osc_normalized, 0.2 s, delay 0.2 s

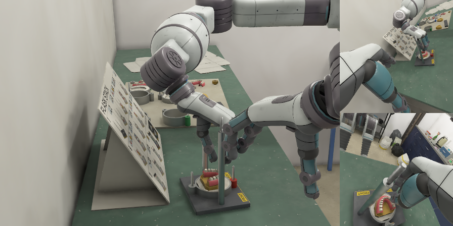R 592 157 114, -6 3 -100, -90 44 6, 8, tips 22 44 153, 30 73 155, 6 72 155. L 552 501 262, 3 -23 -97, -66 73 -19, 119, tips 22 14 152, 30 -130 154, 6 -130 154. Base. Camera 734 1163 620, -3 -93 -36, -100 4 -4

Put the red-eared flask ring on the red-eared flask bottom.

[0.001, -0.001, 0.294, 0.000, 0.000, 0.000, 0.37, 0.000, -0.042, 0.000, 0.000, 0.044, -0.001, 0.000, 0.047, -0.001, 0.000, 0.000, 0.000, 0.000, 0.000, 0.000, -1.00, 0.000, 0.000, 0.000, 0.000, 0.000, 0.000, 0.000, 0.000, 0.000, 0.000, 0.000, 0.000]
